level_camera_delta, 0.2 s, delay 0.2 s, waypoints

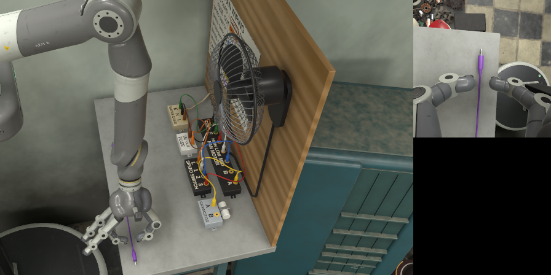R -129 1168 684, 3 92 -40, -96 -9 -27, 20, tips 0 -23 158, 30 125 157, 0 21 160, -30 125 157. Base. Camera 1211, 5 73 68, 100 -7 0

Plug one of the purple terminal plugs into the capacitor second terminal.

R500515490500500500501t500500500i500500500m500500500r500499501 B500500500
